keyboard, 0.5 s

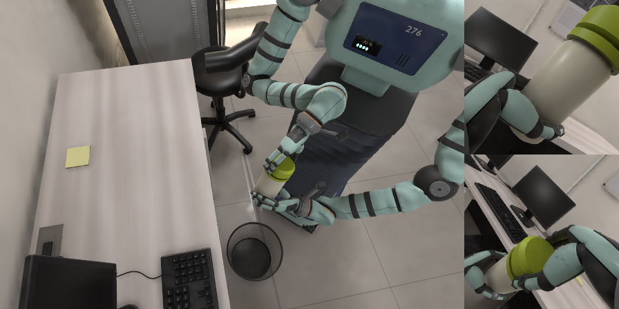R 133 640 317, -24 94 -26, -76 -35 -56, 63, tips 23 3 104, 15 80 105, 1 77 106. L 96 748 296, -72 0 69, 65 34 68, 58, tips 14 -6 104, 17 -83 106, 3 -70 105. Camera 1579, 1 88 48, 100 -1 0

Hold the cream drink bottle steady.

R> a1 f1 w1 i13 q54 j15 x14 thumb -2 0 0 index 1 1 0 L> a1 x15
